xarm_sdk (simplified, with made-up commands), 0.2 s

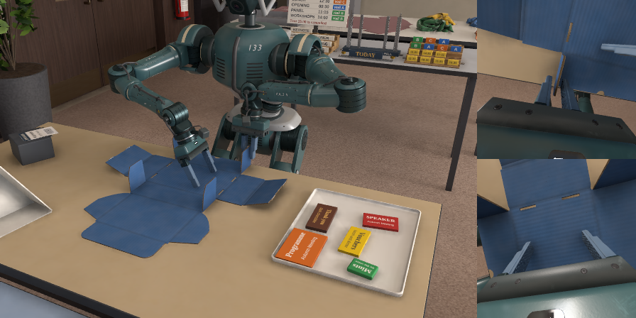R 443 37 18, 0 43 -90, 100 1 0, 96. L 305 124 49, 13 -2 -99, 0 -100 2, 19. Base. Camera 1531 695 709, -80 -40 -45, -44 90 -1
right.set_servo_cartesian([443.2, 37.2, 17.9, 179.8, -25.2, 90.5])
right.set_gripper_position(738)
left.set_servo_cartesian([305.3, 124.0, 49.5, 179.1, -7.4, 0.4])
left.set_gripper_position(144)
base.move(0.0, 0.0, 0.0)

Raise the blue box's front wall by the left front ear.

right.set_servo_cartesian([443.2, 36.4, 8.0, 179.8, -24.6, 90.5])
right.set_gripper_position(740)
left.set_servo_cartesian([306.7, 123.4, 49.6, 179.1, -7.0, 0.3])
left.set_gripper_position(0)
base.move(0.0, 0.1, 0.0)
